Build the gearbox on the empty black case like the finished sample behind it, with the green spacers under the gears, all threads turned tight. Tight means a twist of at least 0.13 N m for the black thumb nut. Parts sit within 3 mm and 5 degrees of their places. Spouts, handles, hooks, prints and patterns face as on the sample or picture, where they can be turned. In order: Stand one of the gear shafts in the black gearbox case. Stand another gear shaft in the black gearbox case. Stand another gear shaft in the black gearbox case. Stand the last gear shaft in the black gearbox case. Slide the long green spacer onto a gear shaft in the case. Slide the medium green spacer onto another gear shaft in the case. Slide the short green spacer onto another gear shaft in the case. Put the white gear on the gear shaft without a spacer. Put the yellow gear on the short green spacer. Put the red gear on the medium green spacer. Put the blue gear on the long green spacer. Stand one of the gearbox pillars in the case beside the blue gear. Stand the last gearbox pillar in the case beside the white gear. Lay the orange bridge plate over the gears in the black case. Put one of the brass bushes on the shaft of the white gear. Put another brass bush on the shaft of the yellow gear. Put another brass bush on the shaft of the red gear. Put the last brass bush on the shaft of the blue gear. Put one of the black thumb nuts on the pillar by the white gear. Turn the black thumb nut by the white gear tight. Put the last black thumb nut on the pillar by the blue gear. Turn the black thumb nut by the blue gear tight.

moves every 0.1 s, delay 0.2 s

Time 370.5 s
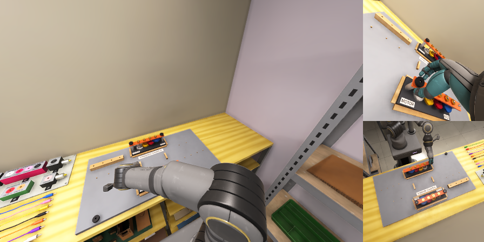C533 R448632333499600505482495598031t511518604i520561605m505561605e518551273

R501499501500467500500
R501500501499459500500e521500501
R501500501500457500500
R500500501500461501500
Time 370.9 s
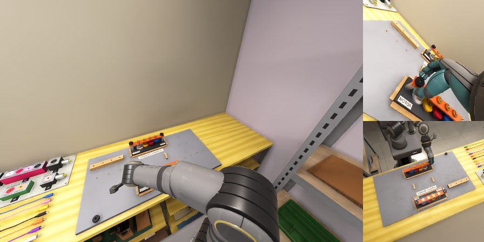C533 R448632333498600504451495587031t512517605i520561605m505561605e523551271

R500500502501470501500
hold
R500500502501492500500
hold
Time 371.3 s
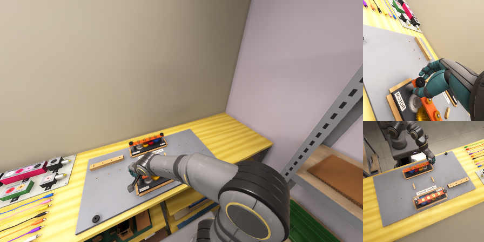C533 R448632333495600503422494562031t512517605i520561605m505561605e528551275

hold
R501500501
hold
Rt501506500i500496500m500495500
hold
Rt501506500
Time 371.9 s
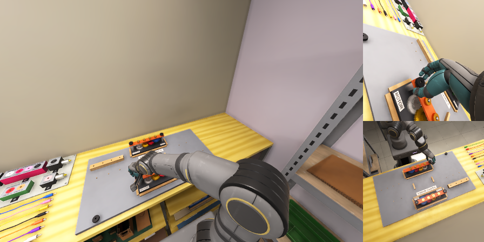C533 R448632333495600504421494561031t512518605i520561605m505561605e528551275

Rt500505500i500496500m500495500
hold
Rt500499500i500496501m500501500
Rt500506498i499499500m500497499
Rt502519494i499494498m499491497
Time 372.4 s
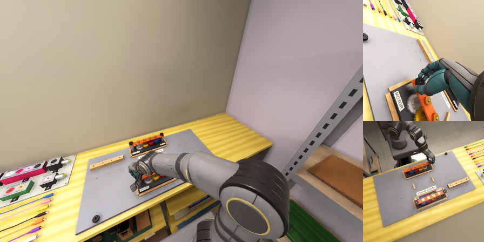C533 R448632333495600504421494561021t513523605i521555606m505556606e528551275

Rt502523492i498492497m499489496
Rt502520493
R500499501500504500500i499492497
R500499501499511500500t501518494
R500499500499519500500
R500500500499526500500
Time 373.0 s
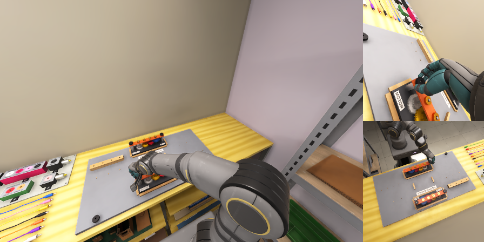C533 R448632333496600503424495564017t513526604i520555605m504555605e528551274

R500500501500530500500
R500499501500532500500
R500499502501531500500t505519493i498492498m500489495
R501499502501529501500t507521492i498492498m500487495
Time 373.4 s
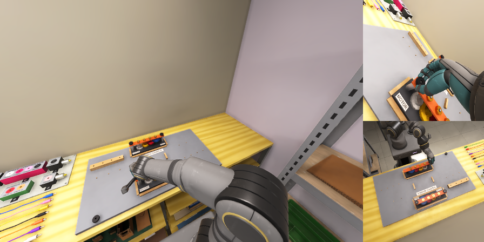C533 R448632333498600504448495585016t509526604i521554604m505556605e524551271

R501499502500523501500t509522491i498491497m500486494
R501499501500514501500t510522492
R501499501t511521493i498492498m499487495
Rt511520493i498493498
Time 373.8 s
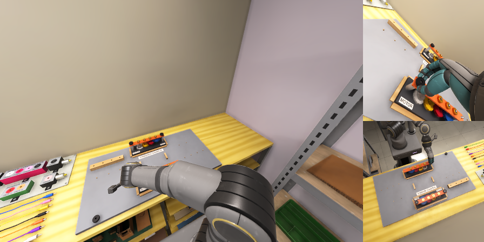C533 R448632333498600505472495596015t507527604i521553605m506556605e520551272

Rt512518494i498494498m499488495
Rt512516495m500490496
Rt507509498i499497499m500495498
Rt500501500i500499500m500499500
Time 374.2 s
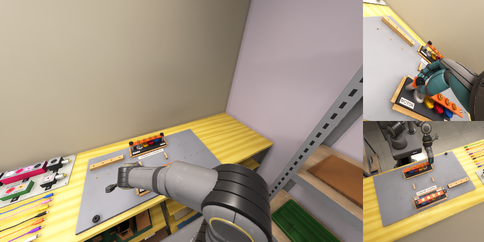C533 R448632333498600505475494597016t509526604i521554605m505556606e520551272

Rt498500500i500499500m500501500
Rt498499500i500500499m500503501
Rt499499500i500501500m500503500
Rt500498500i500502500m500503500
Rt502490499i500508500m500507499
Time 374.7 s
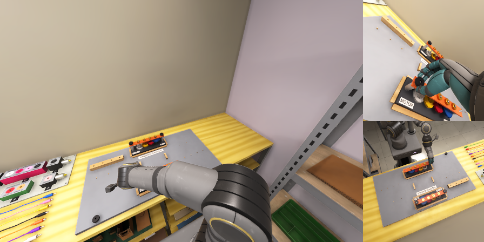C533 R448632333498600505475494597021t507524604i522556605m505558606e520551272

Rt504491500i499508500m500505500
Rt504493500i499505500m500503500
Rt504498500
Ri499500500
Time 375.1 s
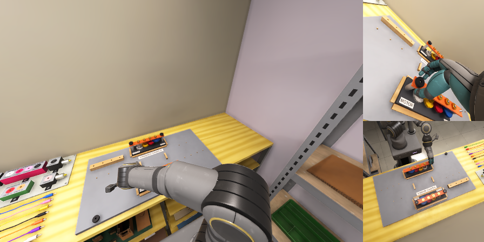C533 R448632333498600505475494597035t510516604i521563605m505563606e520551272

hold
R501496501499500499500
R501490501497500499500
R499484500496500499500
R496483498496500499500
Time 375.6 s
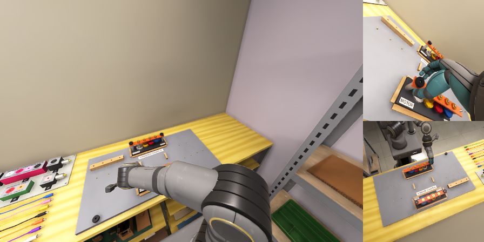C533 R448631333499600505475495597035t512516604i520563605m505563606e520551272

R490486492497499499500
R481491482498497499500
R471499472499495500500
R464508464499494500500
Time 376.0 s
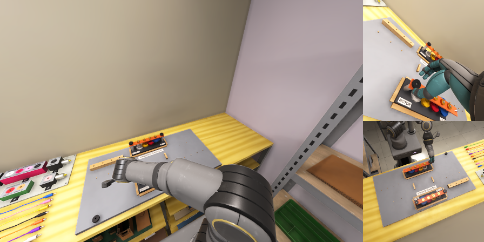C533 R445625330500600500474500597035t512516604i520563605m505563606e520551272

R460516461500494500500
R458520459500494500500
R458521459500494501500
R459522459499493501500
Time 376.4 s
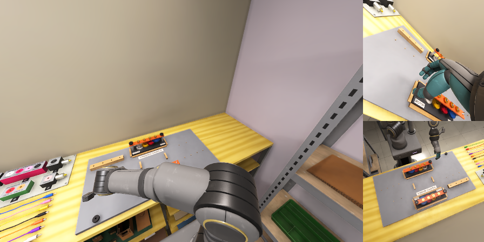C533 R432630317501600500467500594035t512516604i520563605m505563606e512552274

R462521461499493501500
R466519466499494500500
R473515473500496500500e474509498
R481513482500497500500
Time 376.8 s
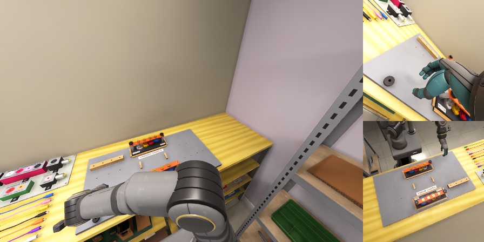C533 R419636305500600500461500592035t512516604i520563605m505563606e501555277

R489509489
R495505495
hold
hold
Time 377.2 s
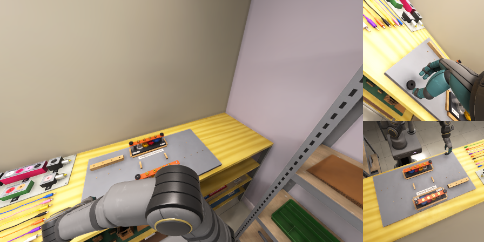C533 R413640299501600500458500591035t512516604i520563605m505563606e496557276

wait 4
R501499502
hold
hold
hold
R502507501
R502515501
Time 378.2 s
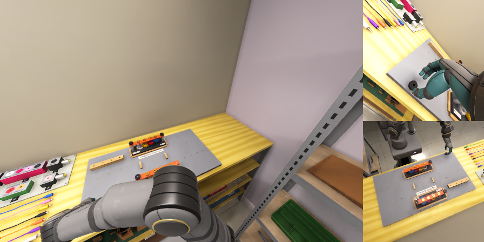C533 R412641299500600500458500591035t512516604i520563605m505563606e496557276

R502521501
R501520501
R501513501500500501500
hold
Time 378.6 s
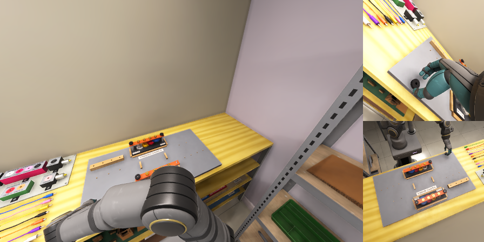C533 R413646299500600500458500591035t512516604i520563605m505563606e493558277

hold
hold
Rt500502500i500498500m500496499
Rt500504500i500496500m500494499
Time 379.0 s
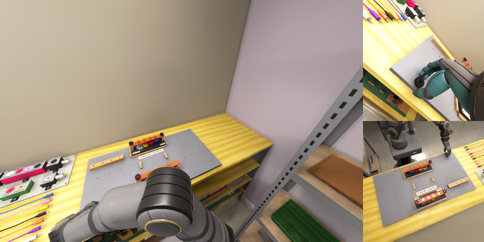C533 R413648299500600500458500591035t512516604i520563605m505563606e493558277

Rm500495500
Rt500504500i500496500m500496500
Rt500503500i500496500m500496500
Rt500503500i500496500m500495500
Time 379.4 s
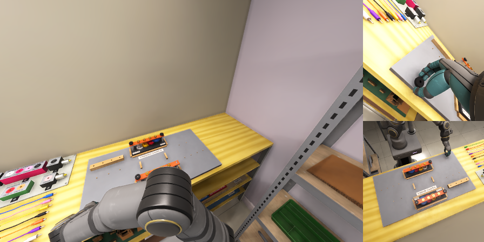C533 R413648299500600500458500591025t513520604i520558605m505557605e493558277

Rt500503500i500496500m500495500
Rt500503500i500496500m500495500
Rt500499500i500496500m500501500
Ri500498500
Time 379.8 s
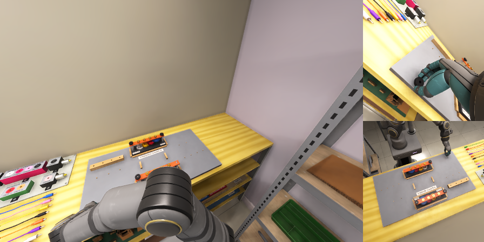C533 R413648299500600500458500591020t513521604i520555605m505553606e493558277

Rt500505499m500498499
Rt501509498m500495498
Rt501506499i500500499m500496499
Ri499499499
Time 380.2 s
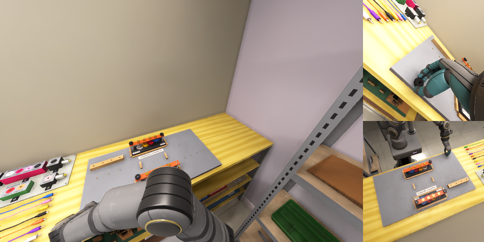C533 R413648299500600500458500591019t512522604i520554605m505553605e493558277

R501498501t500505499i499497499
R502492501500499500500t500506499m500496499
R503486503500497500500
R510482507500490500500t500507499
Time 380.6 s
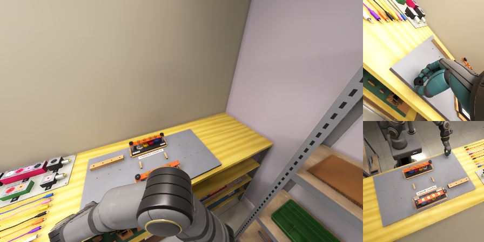C533 R413647299500600500457500591019t513522604i520554605m505552605e493558276

R517482513500482500500
R526482518500473500500i500497499
R532482523499467499500t500507498i500496499
R533482523499465499500t500509498m500496498
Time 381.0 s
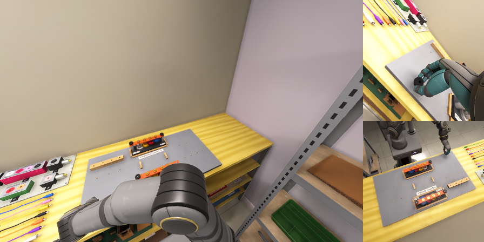C533 R418642302500600500442500581018t513522604i520554605m505552605e503554276

R530483522500468500500
R526485520501471501500t501509498i499495499m500495498
R524486519501474501500
R524486519501473500500
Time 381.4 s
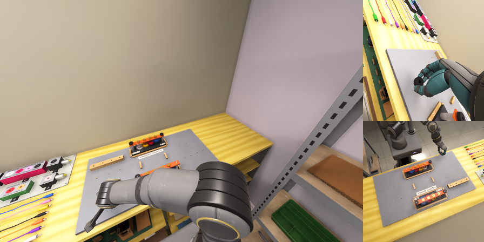C533 R429635310500600499414500550018t513523604i520554605m505552605e516551273

R527484520500470500500
R530483522500466500500
R533481524500462500500
R538481528500456501500
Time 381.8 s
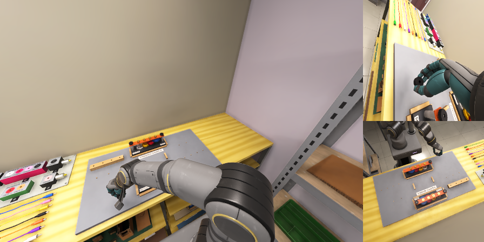C533 R439630317501600500402501517018t513523604i520554605m505552605e522551273

R543483532500451501500
R548489535500447501500
R550495537500445500500
R551499537500444499500
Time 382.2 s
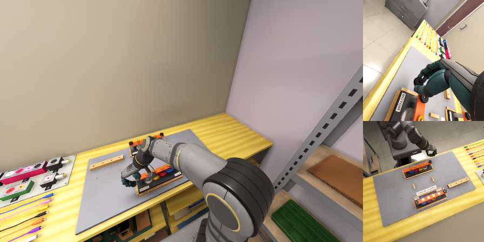C533 R451625325499600500405499469018t513523604i520554605m505552605e519551277

R551501537500443499500
R552502537500443499500e462520541
R552502537500444499500e468522539
R552502537500444498500e479522536
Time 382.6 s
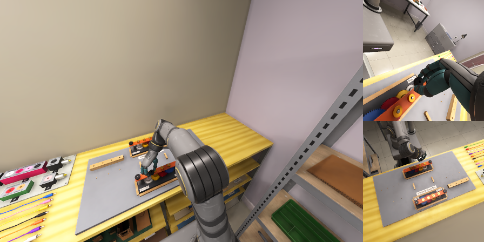C533 R469625338499600501445500417018t513523604i520554605m505552605e506556290

R550502535500447498500e493518533
R541502528499456498500e508512528
R532502522499466499500e524506525
R524503517500474499500e535503524
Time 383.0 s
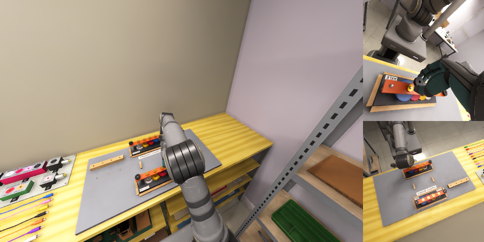C533 R487625350499600499508499400018t513523604i520554605m505552605e502562302

R518504514501480499500e536503520
R513506510501486500500e529504516
R507505506501492500500e518504509
hold
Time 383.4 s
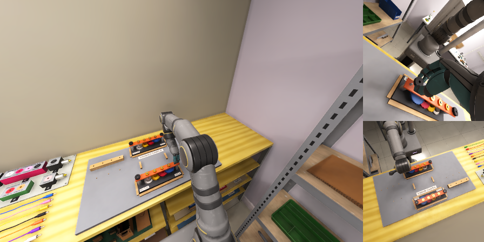C533 R493627354500600499531499405018t513523604i520554605m505552605e513563309

hold
hold
hold
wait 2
R500500500
